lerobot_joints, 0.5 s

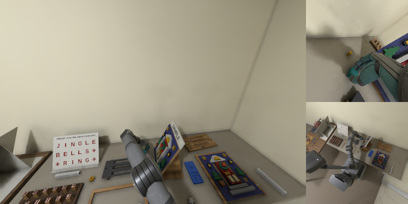R joints -37 54 -25 60 -18 74 102, 581 119 23, 0 0 -100, 27 -96 0, 18, tips 13 24 104, 20 55 105, 5 55 105. Torso joints 413. Base. Camera 31 144 642, 91 -15 -39, -17 -99 0
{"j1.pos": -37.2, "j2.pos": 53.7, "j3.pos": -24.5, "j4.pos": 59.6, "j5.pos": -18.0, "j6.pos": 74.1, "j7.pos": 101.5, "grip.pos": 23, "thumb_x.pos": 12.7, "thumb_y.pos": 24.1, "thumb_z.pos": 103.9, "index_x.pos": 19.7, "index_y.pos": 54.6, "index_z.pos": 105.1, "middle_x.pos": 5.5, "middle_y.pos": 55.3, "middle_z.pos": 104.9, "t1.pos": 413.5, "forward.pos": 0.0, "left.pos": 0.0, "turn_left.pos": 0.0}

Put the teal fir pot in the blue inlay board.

{"j1.pos": -37.2, "j2.pos": 51.3, "j3.pos": -24.9, "j4.pos": 58.7, "j5.pos": -18.2, "j6.pos": 76.9, "j7.pos": 99.7, "grip.pos": 3, "thumb_x.pos": 14.6, "thumb_y.pos": 40.8, "thumb_z.pos": 98.3, "index_x.pos": 18.8, "index_y.pos": 45.5, "index_z.pos": 102.0, "middle_x.pos": 4.4, "middle_y.pos": 46.1, "middle_z.pos": 101.7, "t1.pos": 413.5, "forward.pos": 0.0, "left.pos": -0.2, "turn_left.pos": 0.0}
